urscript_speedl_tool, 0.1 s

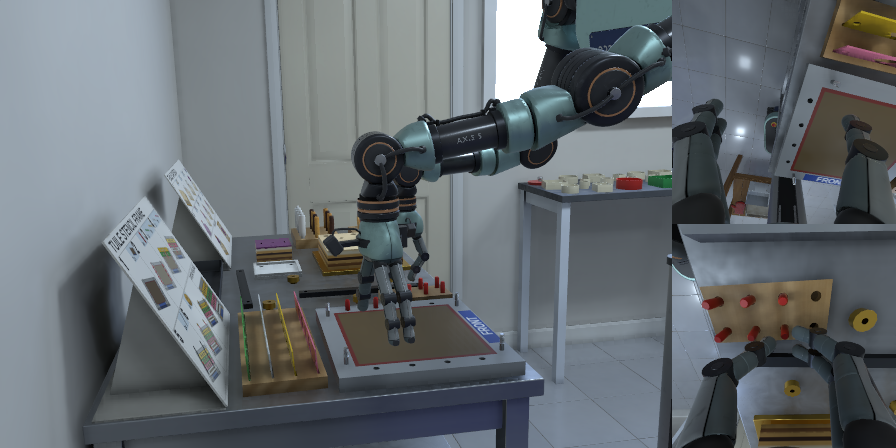R 137 398 1384, 0 100 0, -98 0 -18, 17, tips 0 -17 145, 12 17 147, -12 16 147. L 55 322 902, 0 100 0, -32 0 95, 126, tips 0 75 145, 12 -74 147, -12 -74 147. Base. Camera 450, -1 20 98, 100 3 0

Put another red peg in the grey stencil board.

speedl(in_tool([-0.001, -0.006, 0.017, 0.00, 0.00, 0.00]), a=5) # right
rq_move(222) # right
set_thumb([0.000, 0.000, 0.000]) # right
set_index([0.000, 0.000, 0.000]) # right
set_middle([0.000, 0.000, 0.000]) # right
speedl(in_tool([0.000, 0.000, 0.000, 0.00, 0.00, 0.00]), a=5) # left
rq_move(0) # left
set_thumb([0.000, 0.000, 0.000]) # left
set_index([0.000, 0.000, 0.000]) # left
set_middle([0.000, 0.000, 0.000]) # left
set_base([0.000, 0.000, 0.00])
